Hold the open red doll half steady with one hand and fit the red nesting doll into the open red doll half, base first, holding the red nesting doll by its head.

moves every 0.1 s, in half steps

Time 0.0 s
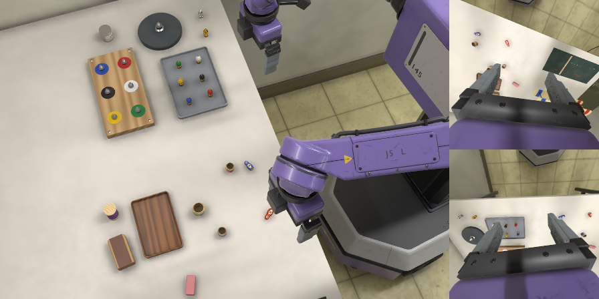C565 R517743420500600500544500410094e548689498 L528732324500600500544500410094e611666329

R500500500500500500460 L500500500500500500460
R498504496498504498460 L500504502500508500460
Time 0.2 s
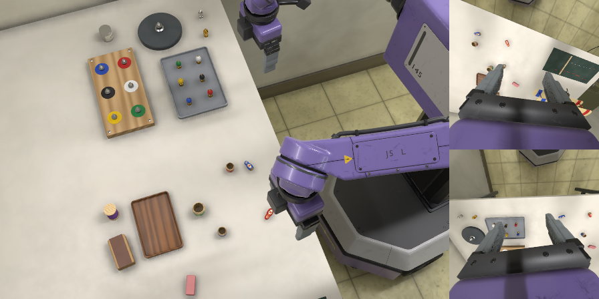C565 R517743420500600500544500410071e548689498 L528732324500600500544500410067e611666329

R493508488498510498460 L498510504500520500460
R486520473494524494479 L495522508500542500472
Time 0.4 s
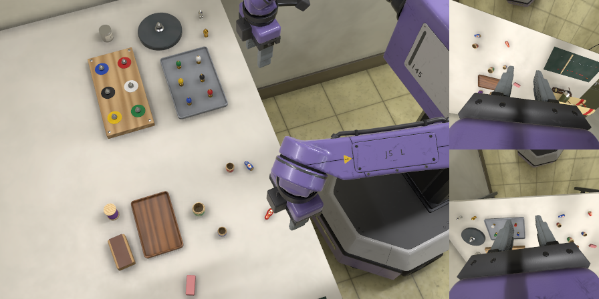C565 R517744419501600499541499409036e548689498 L528733324500600500539500408029e611666329

R477530454491538489500 L493538514502568500500
R470542440489550485500 L489550517502590500500
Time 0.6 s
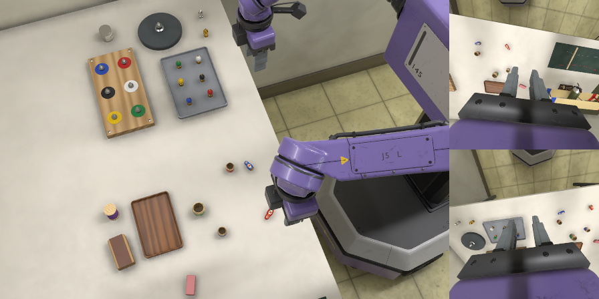C565 R515746416504600497532496405035e546688495 L527736325500600500521500402027e611667327

R464548432487558481500 L489558521502606498500
R461550427487562479500e464502442 L487560521502612500500
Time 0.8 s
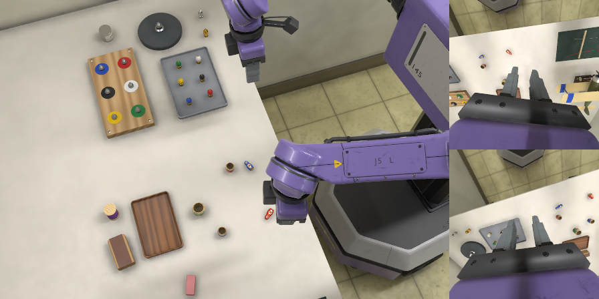C565 R512750410508599493516492402035e544687491 L526740327501600501492501400027e609669325

R461552425487564477500e462508439 L486562523502614500500
R461552425489562477500e462514437 L486562523504616500500
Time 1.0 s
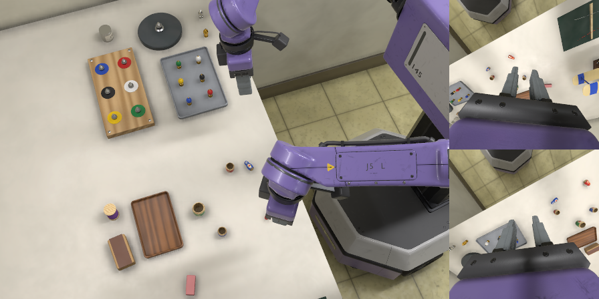C565 R509754405513598488499488401035e541687486 L525745329501600501462501407027e607672322

R461552425492562475500e462516433 L486562523504616500500
R461552425494562474500e464518432 L488562523504616500500
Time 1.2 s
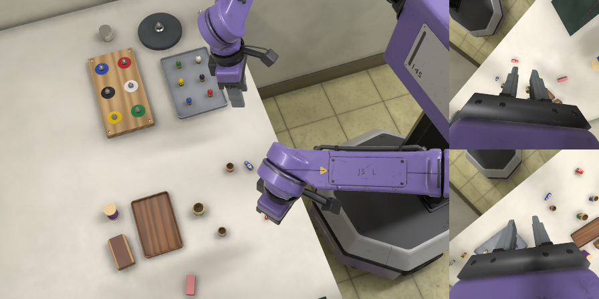C565 R506758399517597484481487403035e538688481 L524750331502600502435502424027e605676319

R461552423494562472500e464522430 L488562523504616502500
R461552425494562472500e466528430 L488562523504616502500
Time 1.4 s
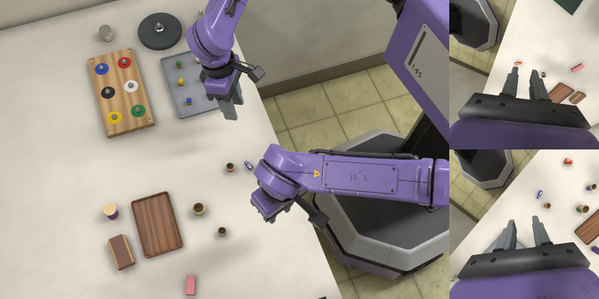C565 R503762393522595480465488407035e535690475 L523755332502600502415503448027e603679316

R461550425496562470500e467534428 L486564523504616502500
R463550427498560470500e471538428 L487564521506616502500
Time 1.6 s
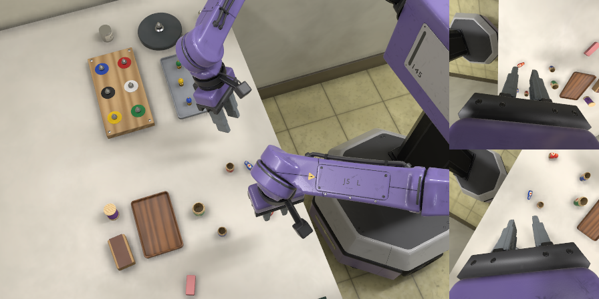C565 R500766387526593475449491415035e532692469 L522760334502600503403503477027e601684313

R464550430500554470500e472544430 L486562523506616504500
R474550440500544476500 L489564521506612504500
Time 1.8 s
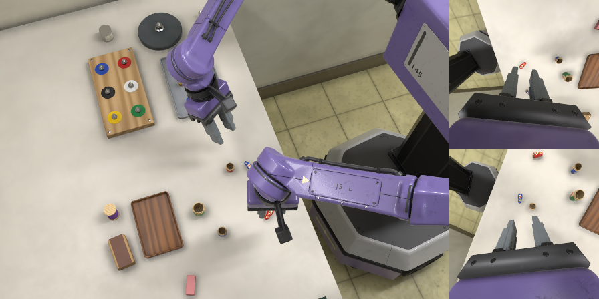C565 R497770382529591471436496423035e530695463 L521765336503600504400502508027e598688311

R485550453499532482500 L489564521504604504500
R498550468 L491568517504586504500
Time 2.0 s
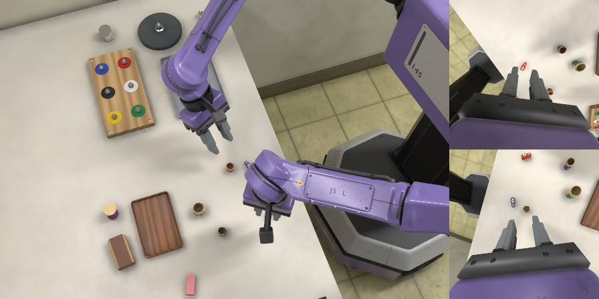C565 R496774378531590468430499429035e528699459 L520770337503600504407501536027e597693310

R505548478 L493570514502562502500e481554489
R509540485 L497566508502538502500
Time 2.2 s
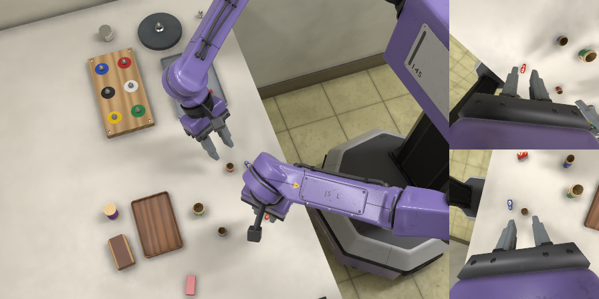C565 R496778376532589467428500430035e528701457 L520776339503600504414500551027e595697309

R509530489 L500554504
R506520494 L500536500
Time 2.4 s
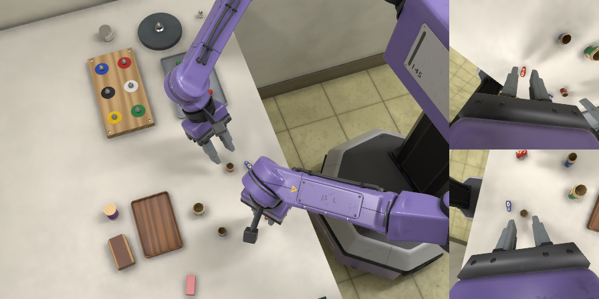C565 R497780375532589467428500430035e527702456 L520780339503600504417500556027e594700308

hold
hold
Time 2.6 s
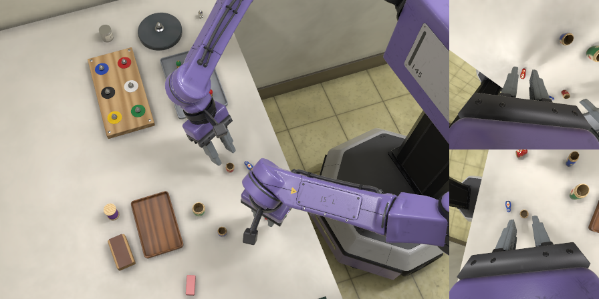C565 R497781375531589467428500430035e527702456 L520782339503600504417500556027e593701308

hold
hold
R500504498500502500496 L500506500500500500495
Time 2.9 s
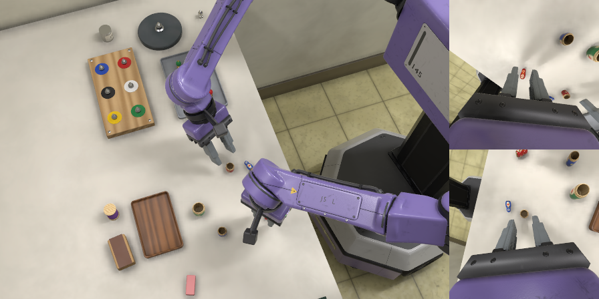C565 R497781375531589467428500430035e527702456 L520782339503600504417500556027e593701308

R502512496 L500512500
R505524492 L498524500
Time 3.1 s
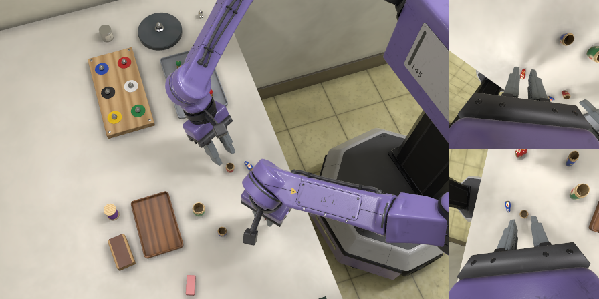C565 R497781375531589467428500431031e527702456 L520782339503600504417500556022e593702308

R507532490 L498534500500502500500
R507534490 L496538498
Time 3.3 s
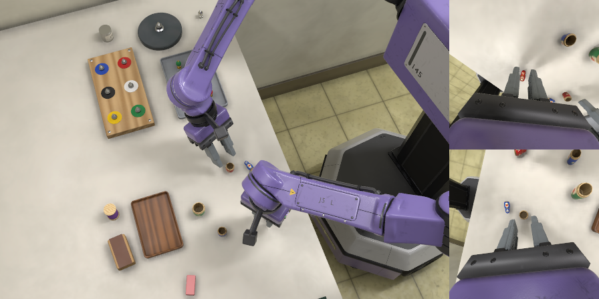C565 R498784374531589467428500431031e527703455 L520785339503600504417500556022e593703308

R507532490 L498536498
R507524492 L498528500500500500497
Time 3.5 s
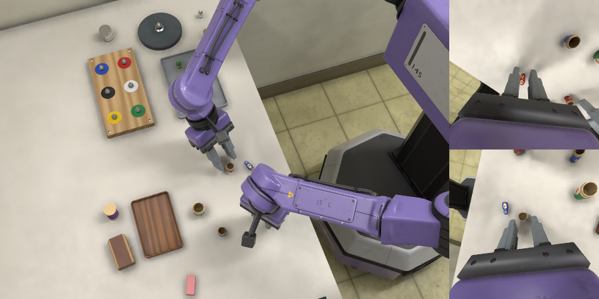C565 R498786374531589467428500431031e527704454 L519788338503600504418500557022e592704309

R504518494 L500520500
hold
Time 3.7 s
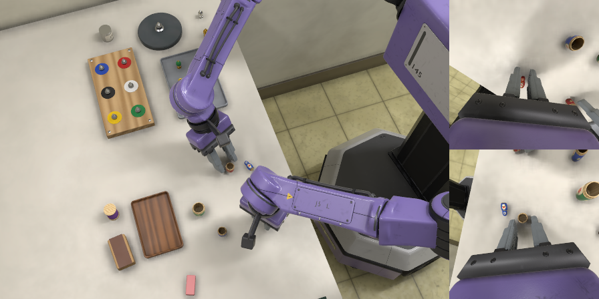C565 R498788373531589467428500431031e526705453 L519790339503600504417500556019e591705309

hold
hold
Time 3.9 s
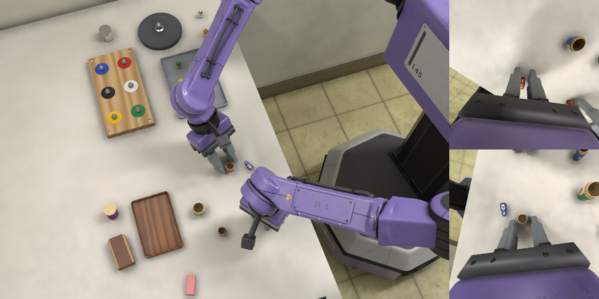C565 R498789373531589467428500431031e526705453 L519790338503600504417500556019e591706309

R502500500500500500495 L500500500500500500495
hold
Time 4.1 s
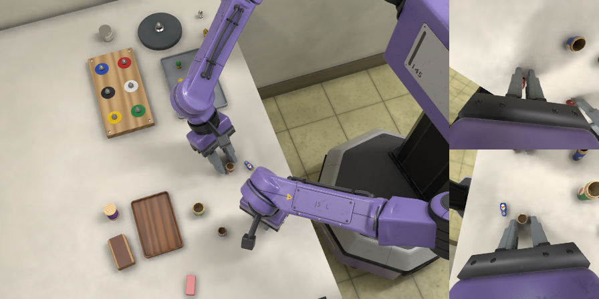C565 R499789373531589467428500431026e526705453 L519790338503600504417500556014e591706309

R502500500500500500495 L500500500500500500496
hold
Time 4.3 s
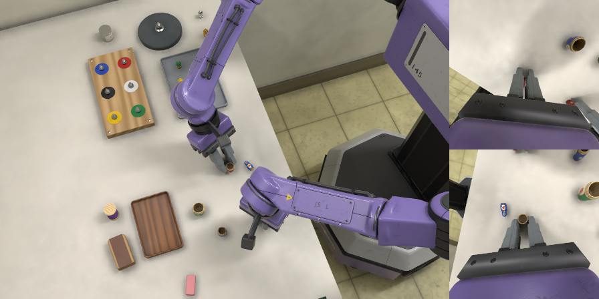C565 R499789373531589467428500431021e526705453 L519790338503600504417500556010e591706309

R500498500500500500495 L500500500500500500497
hold
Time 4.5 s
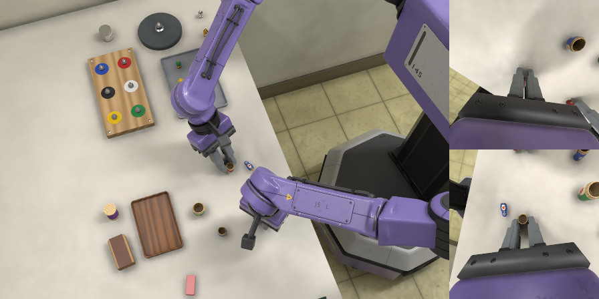C565 R499789373531589467428500431020e526705453 L519790338503600504417500556010e591706309

hold
R500500500
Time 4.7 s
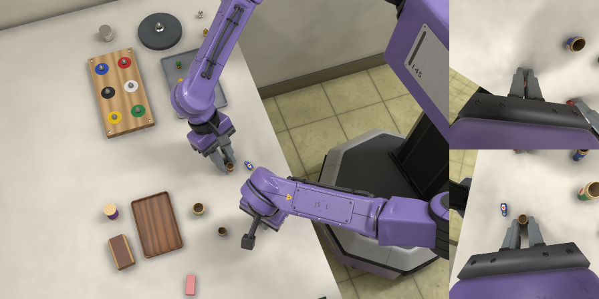C565 R499789373531589467428500431020e526705453 L519790338503600504417500556009e591706309

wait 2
L502490500
L500480502
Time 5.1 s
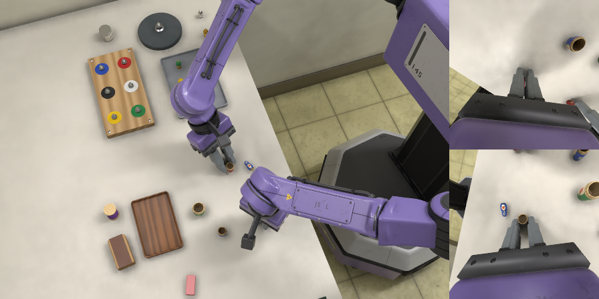C565 R499789373531589467428500431020e526705453 L519790338503600504417500556009e591706309

L500462502502494502500
L498450504504484502500
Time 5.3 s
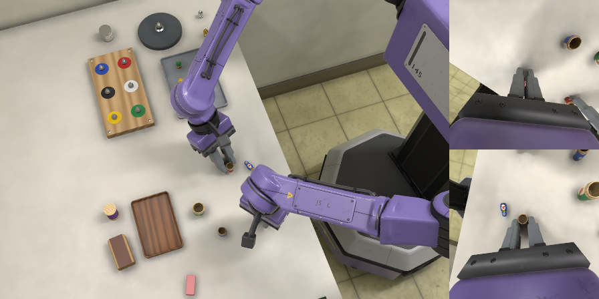C565 R499789373531589467428500431020e526705453 L519787339502600505417499555009e592704309

L497452508508460505500e517472491
L493462514514436507500e521472487
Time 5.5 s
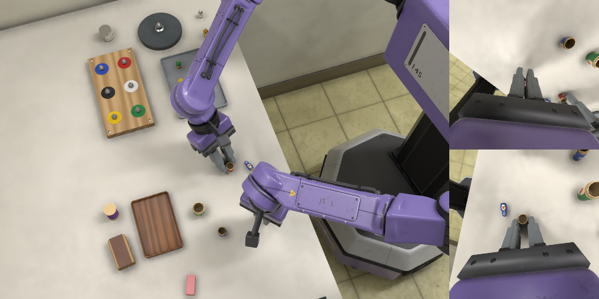C565 R499789373531589467428500431020e526705453 L519783339501600507412497546009e593702308

L491478517519412509500e523474485
L489488521525398510500e523472485
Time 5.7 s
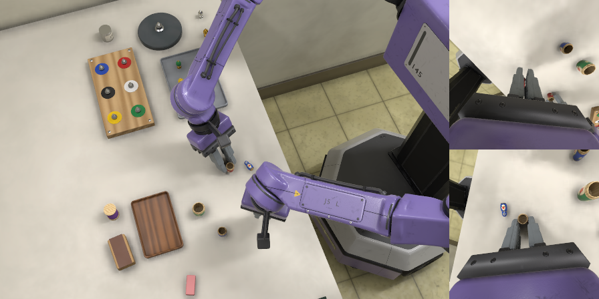C565 R499789373531589467428500431020e526705453 L518781341496599512403493524009e595700307

L488492523532390506500e523476485
L488494523536388504500
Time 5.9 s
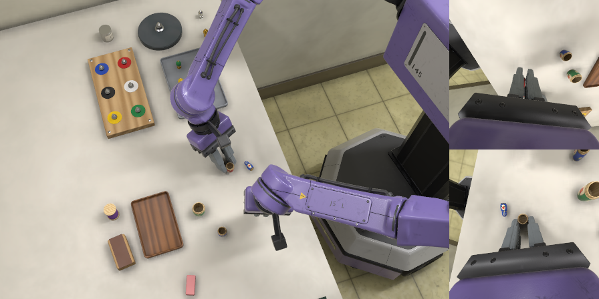C565 R499789373531589467428500431020e526705453 L517781343489598518401490493009e596698306

L488494523540388499500
L488494523542388497500
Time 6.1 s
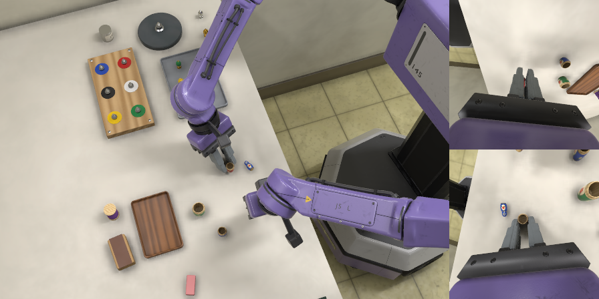C565 R499789373531589467428500431020e526705453 L516780344483596524407493463009e598696305

L488494525547390493500
L488494525551392489500
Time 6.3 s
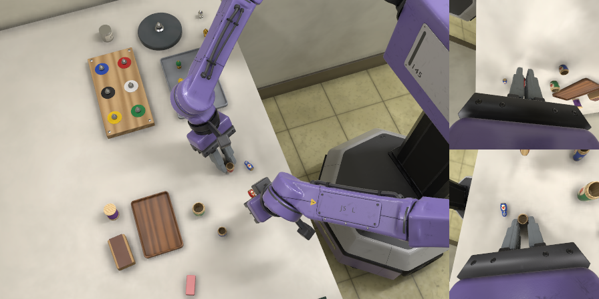C565 R499789373531589467428500431020e526705453 L515780346476593529423501437009e600694305

L488492523555394486500
L489492521557398482500
